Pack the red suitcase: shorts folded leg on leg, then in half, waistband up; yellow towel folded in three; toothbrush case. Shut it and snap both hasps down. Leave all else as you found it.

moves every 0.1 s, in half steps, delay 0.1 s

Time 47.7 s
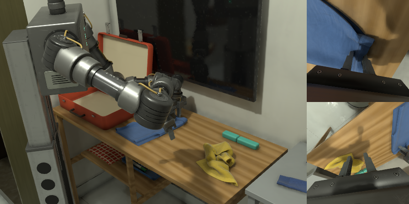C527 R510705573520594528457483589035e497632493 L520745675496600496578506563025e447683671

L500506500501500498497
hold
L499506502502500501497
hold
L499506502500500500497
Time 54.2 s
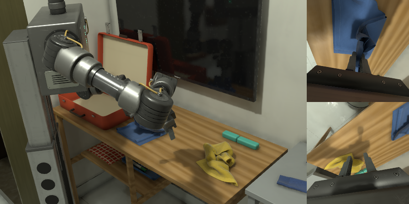C527 R510706573520594528457483589035e497632493 L478728640531595509573470561012e407692683

hold
hold
hold
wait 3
L493514495502500501500
L487528490
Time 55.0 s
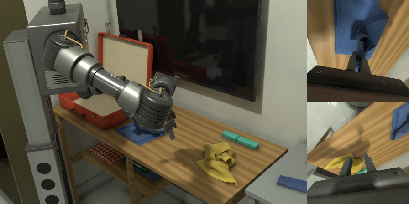C527 R510706573520594528457483589035e497632493 L478728639531595509573471561012e407692684

L486540487504500502500
L488542488
L491544492503500503500
L493542495503498503500
L496530498
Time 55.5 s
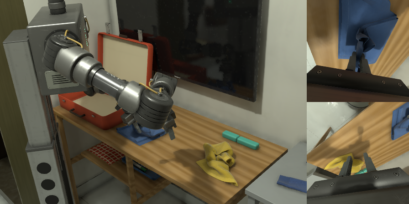C527 R510706573520594528457483589035e497632493 L475736637530595511573470561012e414690689

hold
hold
hold
hold
hold
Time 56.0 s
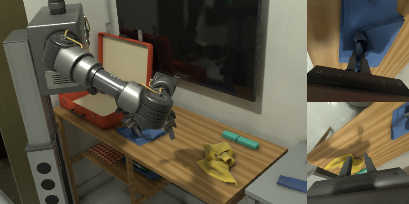C527 R510706573520594528457483589035e497632493 L475740637529595512573470561012e416690691

L500500500500500500524
L500498500
hold
hold
hold
hold
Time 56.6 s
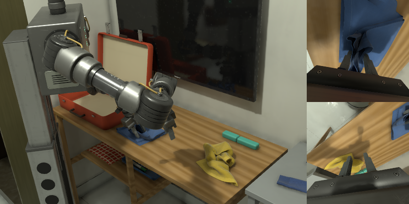C527 R510706573520594528457483589035e497632493 L475740637529595512573470561036e416690690

hold
L498498499
L495498496
L492500492
L487502490
L484500487
L477498482
L473494477
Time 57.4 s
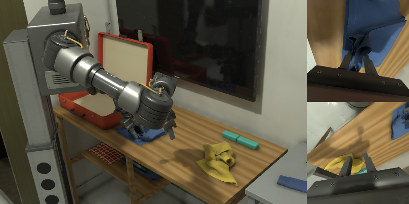C527 R510706573520594528457483589035e497632493 L473740635529595512573470561036e416690690

L470492474
L466490472
L470488474498502499500
L476482479494502498500
L485476485490502493500
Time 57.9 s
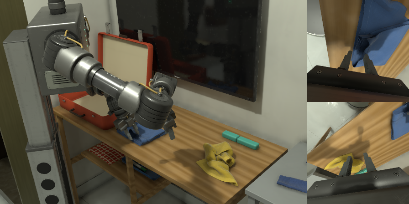C527 R510706573520594528457483589035e497632493 L465738628529595511574470561036e415690688

L491468490486502492500
L495464496484504491500
L499462497483502495500e469500513
L500470500486502496500
hold
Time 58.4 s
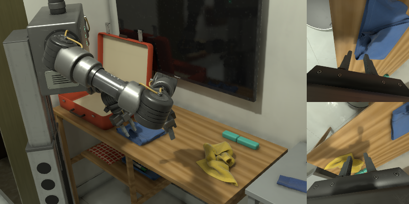C527 R510706574520594528457483589035e497632493 L464730627534594500573473563036e410690692

L500494500
hold
hold
L504498506498500504520
L508494512498500506500
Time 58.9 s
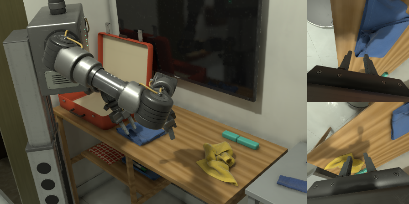C527 R510706573520594528457483589035e497632493 L464729627535594498573474563036e410690692

L514492519497500507500
L518490523497500507500
L521490526497500507500
L523492532496500509500
L526494535496500509500
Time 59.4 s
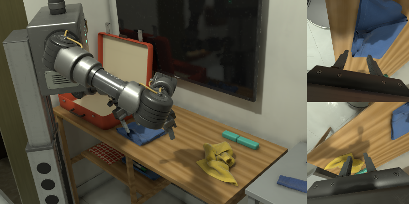C527 R510706573520594528457483589035e497632493 L467727631529596495575480563056e397691683

L527494538495498511500
L531496539495498513500
L533498540496500514500
L534502543499500517500
L539504547502500516500
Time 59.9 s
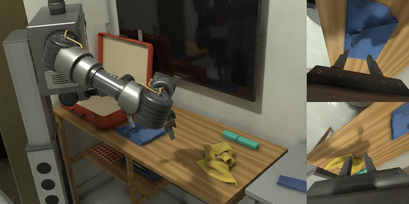C527 R510706573520594528457483589035e497632493 L474726640518598491576492564056e392691657

L538508549503500519500
L536512548503500519500
L532514542503500519500
L530516537504500517500
L524516530504500515500
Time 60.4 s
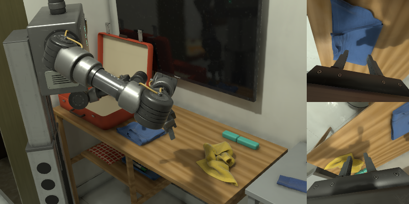C527 R510706573520594528457483589035e497632493 L481729650505600492577502564056e404692652

L518518525503502514500
L512522518502500512500
L508526512498500510500
L506526507497500507500
L504524506498500506500
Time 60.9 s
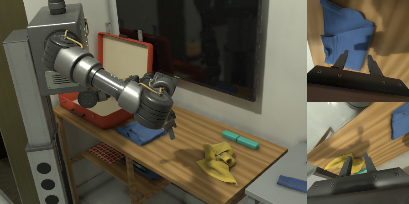C527 R510706573520594528457483589035e497632493 L486733656494600493576509564056e413692655

L503516503
hold
hold
hold
L500504500
L500510500
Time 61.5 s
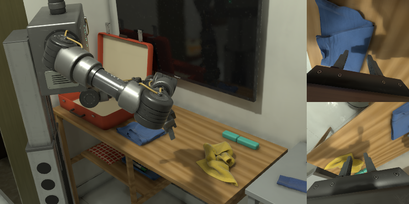C527 R510706573520594528457483589035e497632493 L486737656491599492576512564056e414692655

L501520503
L501526503
L503530503
L503530503
L503524503
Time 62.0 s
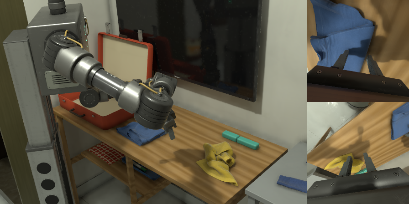C527 R510706573520594528457483589035e497632493 L487742657491599492576512564056e414692657

L502516501
L500508500
L500504500
hold
hold
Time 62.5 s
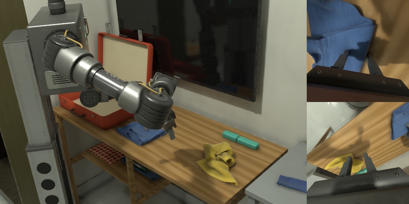C527 R510706573520594528457483589035e497632493 L487745657491599492576512564056e415692657

L500502500500500500497
hold
hold
L500502500500500500497
hold
L500502500500500500497
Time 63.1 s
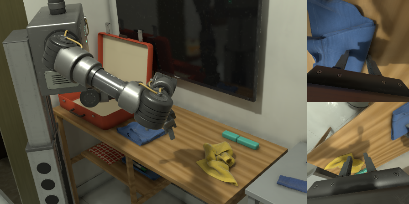C527 R510706573520594528457483589035e497632493 L487745657491599492576512564051e415692657

hold
L499502502500500500497
hold
L501502503501500498497
hold
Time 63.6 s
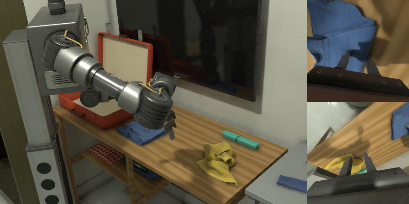C527 R510706573520594528457483589035e497632493 L487745657491599491576513564043e415692657

L502502501501500498497
L500502500
L500502500500500500497
hold
L501502503500500500497
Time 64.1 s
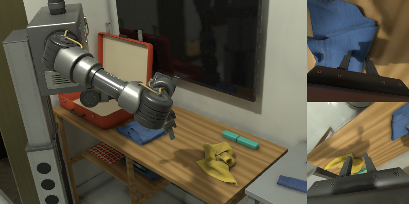C527 R510705573520594528457483589035e497632493 L487745657491599491576512564038e415692657

hold
L499502502502500501497
hold
L500504500501500498497
hold
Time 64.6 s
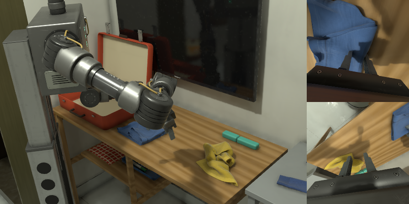C527 R510706573520594528457483589035e497632493 L487745657490599492576513564034e415692657

L500502500500500500497
hold
L502504501500500500497
L499504502
L499504502501500498497
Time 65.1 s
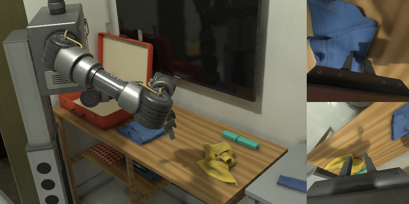C527 R510706573520594528457483589035e497632493 L487745657491599492576512564027e415692657

hold
L500504500500500500497
hold
L498504499500500500497
hold
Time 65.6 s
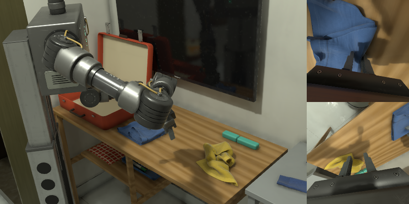C527 R510706573520594528457483589035e497632493 L487745657491599491576512564022e415692657

L497504501502500501497
hold
L498504499500500500497
L498504499
L498504499500500500497
